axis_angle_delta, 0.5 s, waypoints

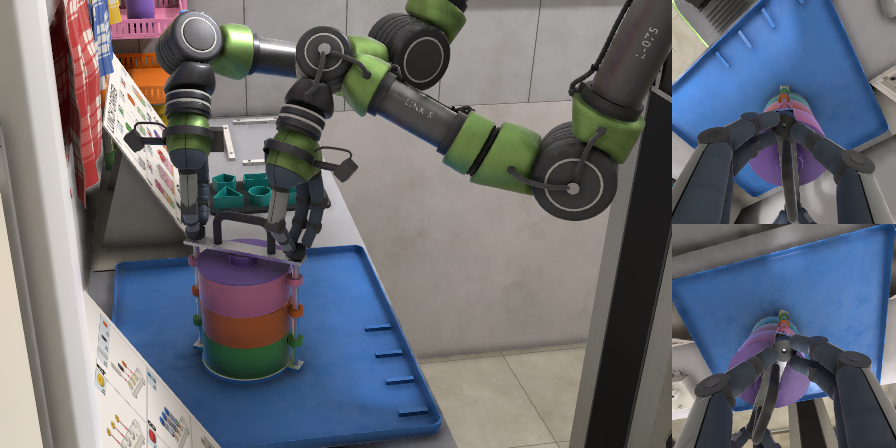R 634 -2 216, 0 -1 -100, -13 -99 1, 11, tips 0 -15 145, 12 14 147, -12 12 145. L 505 73 214, 0 -1 -100, 66 75 -1, 12, tips 0 15 145, 12 -13 146, -12 -15 147. Base. Camera 660 1103 761, -18 -87 -45, -98 19 2

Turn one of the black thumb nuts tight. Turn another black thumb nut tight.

right position: 0.1 0.2 0.5; rotation: 0.02 0.00 -1.00 29.1; gripper: 1.3; thumb: 0.0 -0.1 0.0; index: 0.0 -0.1 0.0; middle: 0.0 0.4 0.3
left position: 0.2 0.1 0.7; rotation: 0.00 -0.01 -1.00 28.8; gripper: 1.3; thumb: 0.0 0.0 0.1; index: 0.0 -0.2 0.1; middle: 0.0 0.0 -0.1
base: 0.0 0.0 0.0
